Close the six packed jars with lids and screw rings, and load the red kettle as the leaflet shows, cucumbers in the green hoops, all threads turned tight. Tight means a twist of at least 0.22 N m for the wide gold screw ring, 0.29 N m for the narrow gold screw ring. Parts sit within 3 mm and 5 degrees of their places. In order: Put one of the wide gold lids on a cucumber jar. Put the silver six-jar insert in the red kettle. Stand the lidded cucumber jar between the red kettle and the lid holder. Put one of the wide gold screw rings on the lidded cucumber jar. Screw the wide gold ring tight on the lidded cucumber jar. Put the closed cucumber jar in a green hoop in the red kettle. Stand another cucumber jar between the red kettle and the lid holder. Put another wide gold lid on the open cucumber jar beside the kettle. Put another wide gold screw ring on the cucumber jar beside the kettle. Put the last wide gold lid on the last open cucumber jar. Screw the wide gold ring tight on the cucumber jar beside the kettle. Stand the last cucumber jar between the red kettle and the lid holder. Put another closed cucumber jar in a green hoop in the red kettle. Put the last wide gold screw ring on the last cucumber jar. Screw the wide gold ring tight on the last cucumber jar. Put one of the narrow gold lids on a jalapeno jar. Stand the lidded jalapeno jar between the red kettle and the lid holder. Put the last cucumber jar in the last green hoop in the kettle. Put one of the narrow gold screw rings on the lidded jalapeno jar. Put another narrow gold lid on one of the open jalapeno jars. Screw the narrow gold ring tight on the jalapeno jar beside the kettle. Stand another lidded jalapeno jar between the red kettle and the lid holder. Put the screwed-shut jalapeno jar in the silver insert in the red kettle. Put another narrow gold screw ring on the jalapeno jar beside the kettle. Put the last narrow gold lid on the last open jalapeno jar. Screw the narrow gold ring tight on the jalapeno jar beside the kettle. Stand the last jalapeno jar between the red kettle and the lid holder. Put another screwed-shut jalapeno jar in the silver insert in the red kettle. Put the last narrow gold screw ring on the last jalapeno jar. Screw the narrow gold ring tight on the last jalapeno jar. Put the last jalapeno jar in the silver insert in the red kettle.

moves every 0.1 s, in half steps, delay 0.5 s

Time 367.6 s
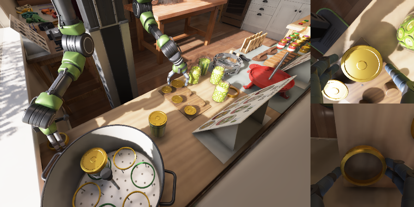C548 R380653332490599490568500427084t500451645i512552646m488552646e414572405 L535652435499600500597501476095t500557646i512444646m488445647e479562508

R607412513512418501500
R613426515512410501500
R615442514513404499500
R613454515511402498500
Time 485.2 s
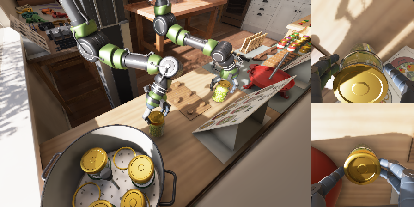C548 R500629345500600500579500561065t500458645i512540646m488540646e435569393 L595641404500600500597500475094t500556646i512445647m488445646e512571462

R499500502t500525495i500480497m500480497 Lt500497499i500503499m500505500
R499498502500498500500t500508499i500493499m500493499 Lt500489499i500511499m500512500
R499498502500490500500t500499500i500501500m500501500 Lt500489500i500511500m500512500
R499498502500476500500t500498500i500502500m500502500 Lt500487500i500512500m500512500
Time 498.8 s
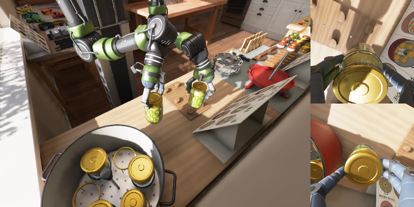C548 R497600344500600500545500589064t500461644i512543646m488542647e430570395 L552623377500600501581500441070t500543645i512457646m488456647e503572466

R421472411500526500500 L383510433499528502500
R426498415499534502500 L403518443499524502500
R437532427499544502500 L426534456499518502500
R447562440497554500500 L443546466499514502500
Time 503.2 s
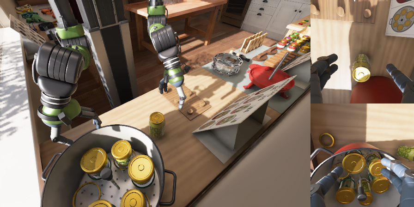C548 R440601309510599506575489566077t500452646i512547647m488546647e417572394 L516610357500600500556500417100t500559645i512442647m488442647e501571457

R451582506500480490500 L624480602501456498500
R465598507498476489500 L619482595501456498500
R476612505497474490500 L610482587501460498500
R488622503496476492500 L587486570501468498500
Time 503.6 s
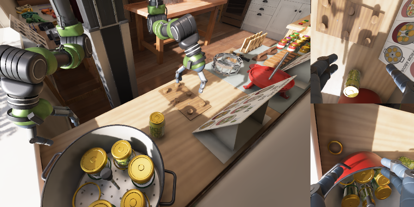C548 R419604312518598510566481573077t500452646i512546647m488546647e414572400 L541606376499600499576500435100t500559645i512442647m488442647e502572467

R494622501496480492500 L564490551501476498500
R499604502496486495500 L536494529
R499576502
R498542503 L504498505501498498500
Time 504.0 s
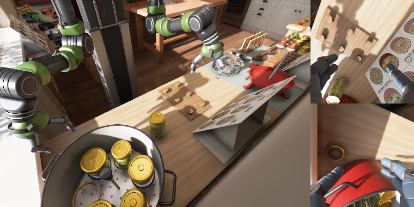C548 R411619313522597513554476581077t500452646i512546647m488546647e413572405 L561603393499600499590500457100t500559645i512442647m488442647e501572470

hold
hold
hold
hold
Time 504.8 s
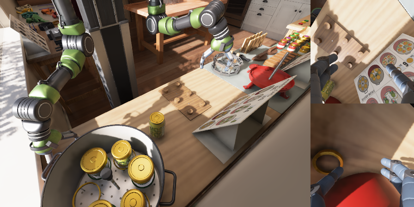C548 R410642313525596514543476587077t500452646i512546647m488546647e413572405 L572601402500600500595500469100t500559645i512442647m488442647e502572469

hold
R502504501t500491500i500509500m500509500
R500508503t500483500i500517500m500518500
R500510503t500481501i500522500m500522500
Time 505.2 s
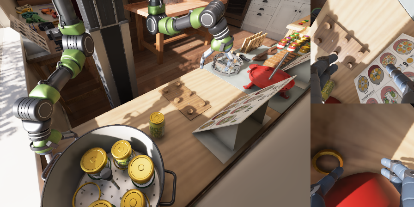C548 R410642313525596514543476587077t500452646i512546647m488546647e413572405 L572601402500600500595500469100t500559645i512442647m488442647e502572469

R499510502t500484499i500517499m500517499
R499510502t500491499i500509499
R499512502
R499512502
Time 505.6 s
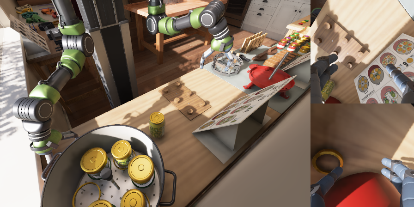C548 R410643313525596514543476587085t500448646i512550647m488550647e413572405 L572601402500600500595500469100t500559645i512442647m488442647e502572469

R499512502
R499512502
R499512502
R499512502
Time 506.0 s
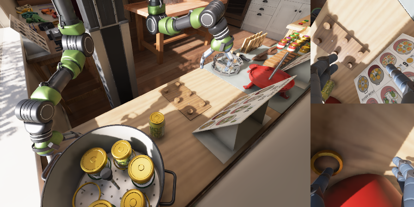C548 R410645313525596514543476587123t500429645i512570647m488570647e413572405 L572601402500600500595500469100t500559645i512442647m488442647e502572469

R499510502
R499510502
R500510503
R500512503
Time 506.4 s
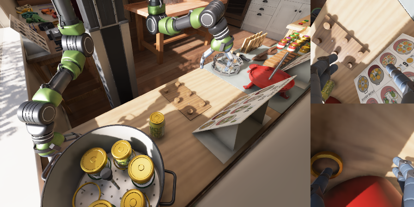C548 R410647313525596514543476587124t500429645i512570646m488571647e413572404 L572601402500600500595500469100t500559645i512442647m488442647e502572469

R500512503
R499512502
R499510504
R502508518
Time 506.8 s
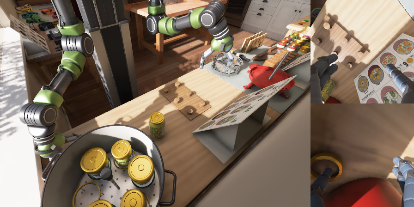C548 R410649313525596514543476587124t500429645i512570646m488571647e413572404 L572601402500600500595500469100t500559645i512442647m488442647e502572469

R505504534
R508500547
R509498553
R509498556
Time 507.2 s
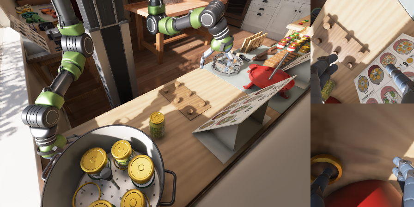C548 R410652313525596514543476587124t500429645i512570646m488571647e413572403 L572601402500600500595500469100t500559645i512442647m488442647e502572469

R508498557
R508500557
R509500556
R509500553
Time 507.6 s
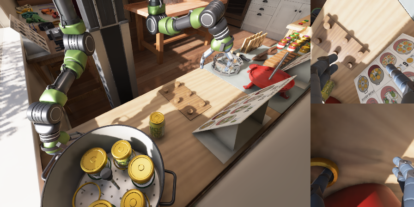C548 R411652318525596514543476587125t500429645i512570646m488571647e414572408 L572601402500600500595500469100t500559645i512442647m488442647e502572469

R508496547
R507484532500500500500
R502468511498500503500
R496460495497500508500
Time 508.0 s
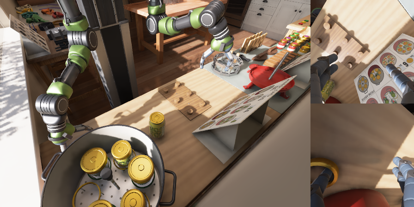C548 R413652328525596514543476587125t500429645i512570646m488571647e415571417 L572601402500600500595500469100t500559645i512442647m488442647e502572469

R493460483495500511500
R486474465490498517500
R479488448486494522500
R470502429483492527500
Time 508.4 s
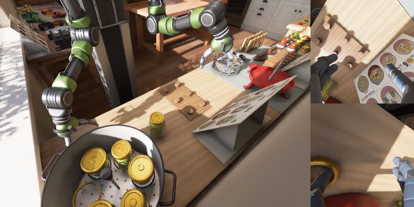C548 R414651335524596514543476587125t500429645i512570646m488571647e415570425 L572601402500600500595500469100t500559645i512442647m488442647e502572469

R467508419482490529500
R471508427486494522500
R477506444491498513500
R486502468495500506500
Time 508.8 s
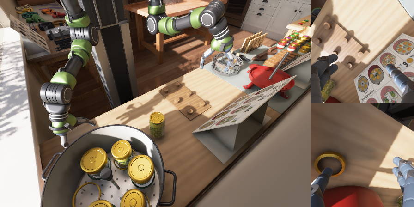C548 R413645331517598510544484588125t500429645i512570646m488571647e414569426 L572601402500600500595500469100t500559645i512442647m488442647e502572469

R492500487
hold
hold
hold
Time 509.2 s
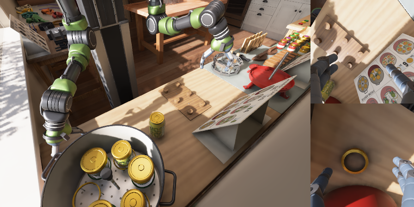C548 R407647318502600502542498591125t500429645i512570646m488571647e413571418 L572601402500600500595500469100t500559645i512442647m488442647e502572469

R499516502t500505500i500495500m500496500
R500534500t500513500i500488500m500488500
R500544500i500488500m500488500
R500544500t500512500i500488500m500489500
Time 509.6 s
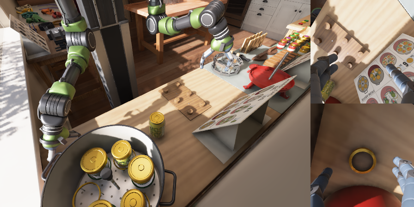C548 R406647315500600500542500591125t500429645i512570646m488571647e413571415 L572601402500600500595500469100t500559645i512442647m488442647e502572469

R499536502t500510500i500490500m500489500
R499526502t500508501i500494501m500495501
R499514502t500502500i500498500m500498500
Rt500504500i500497500m500497500
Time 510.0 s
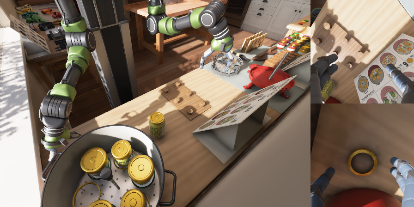C548 R406650315500600500542500591108t500437646i512562647m488563647e413572414 L572601402500600500595500469100t500559645i512442647m488442647e502572469

Rt500516499i500487500m500487500
Rt500501500i500500499m500501500
Ri500501500m500501500
Rt500492500i500505500m500504499
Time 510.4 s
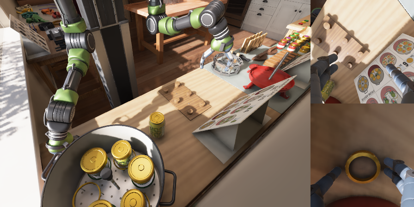C548 R406656314500600500542500591087t500448646i512552647m488553647e413572412 L572601402500600500595500469100t500559645i512442647m488442647e502572469

Rt500505500i500495500m500497499
R500500503t500511500i500488500m500489500
Rt500511500m500488500
Rt500510500i500489500m500488500
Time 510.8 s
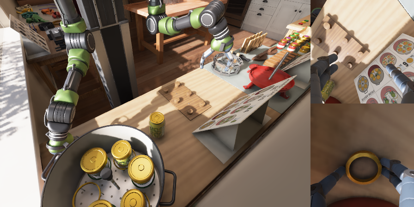C548 R406657314500600500542500591075t500455646i512546647m488548647e413572412 L572601402500600500595500469100t500559645i512442647m488442647e502572469

Rt500506499i500496499m500498499
Rt500518497i500487499m500489499
Rt500530492i500478496m500480497
Rt500532491i500474495m500476496
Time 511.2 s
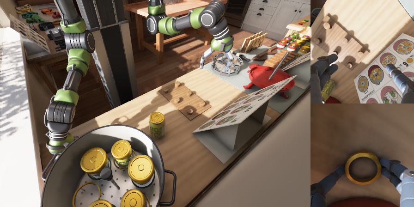C548 R406657314500600500542500591069t500457646i512543647m488544647e413572412 L572601402500600500595500469100t500559645i512442647m488442647e502572469

Rt500532491i500472494m500474495
Rt500531492
hold
hold
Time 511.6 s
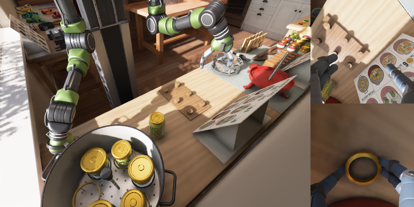C548 R406657315500600500542500591066t500459645i512542647m488543647e413572412 L572601402500600500595500469100t500559645i512442647m488442647e502572469

R499498502
R499486502
R499468502
R499440502
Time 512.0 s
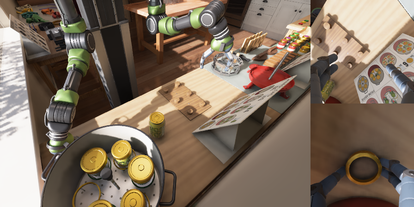C548 R406657315500600500542500591065t500461645i512542647m488542646e413572412 L572601402500600500595500469100t500559645i512442647m488442647e502572469

R499414502
R500384500500498500500
R502364501500496500500
R505356504500494500500
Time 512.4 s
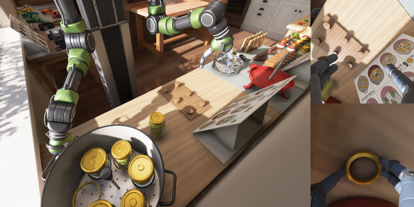C548 R406656314500600500542500591065t500461645i512542647m488542646e413572412 L572601402500600500595500469100t500559645i512442647m488442647e502572469

R511360505500492500500
R525368510501486498500
R540378516503480500500
R562392523503472500500
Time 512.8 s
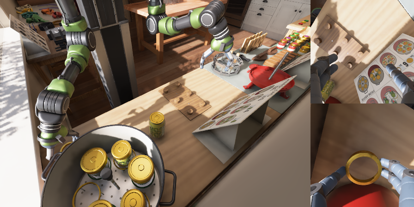C548 R406640314500600500541500591065t500461645i512542647m488542646e413571415 L572601402500600500595500469100t500559645i512442647m488442647e502572469

R583410528502464501500
R603434535500456500500
R617454540501450498500
R630476545501446498500
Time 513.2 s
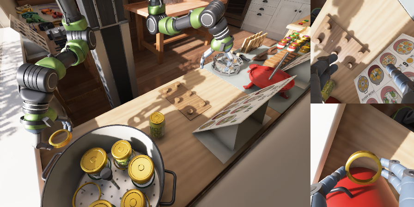C548 R408619315500600499537501593065t500461645i512542647m488542646e413571418 L572601402500600500595500469100t500559645i512442647m488442647e502572469

R641494547501440498500
R647508549501438498500
R649516550501436498500
R650518549501438498500
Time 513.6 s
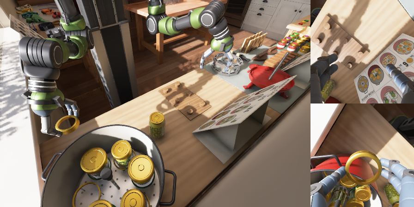C548 R423602320499600500515500599065t500461645i512542647m488542646e411571419 L572601402500600500595500469100t500559645i512442647m488442647e502572469

R651520550501440496500
R651520550501444496500
R650522552502448497500
R644526550501452498500
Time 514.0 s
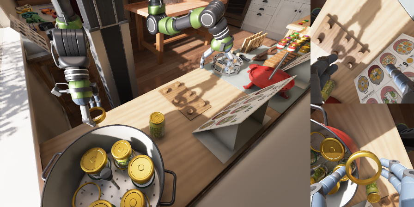C548 R447600328499600500480500598065t500461645i512542647m488542646e406571418 L572601402500600500595500469100t500559645i512442647m488442647e502572469

R635534546501458498500
R611554538500466497500
R588570529501476496500
R553574519
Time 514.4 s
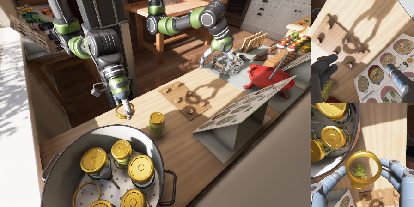C548 R473604336499600500447500585065t500461645i512542647m488542646e406571412 L572601402500600500595500469100t500559645i512442647m488442647e502572469

R526564512501494498500
R506542505
hold
hold
